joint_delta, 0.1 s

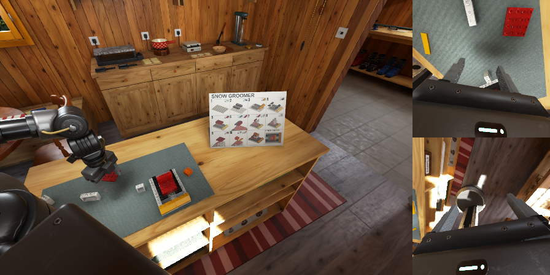R joints 136 41 -119 116 -78 31 159, 460 -305 381, 0 0 -100, 0 -100 0, 110. L joints 93 93 -110 119 -75 -8 38, 286 554 114, 0 0 -100, 98 22 0, 71. Torso joints 788. Base. Head 28 42. Camera 124 40 691, 66 35 -67, 47 -88 0

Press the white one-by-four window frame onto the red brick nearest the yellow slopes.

R500499500499500500499500 L486579505448512507512500 B500500500 E499500
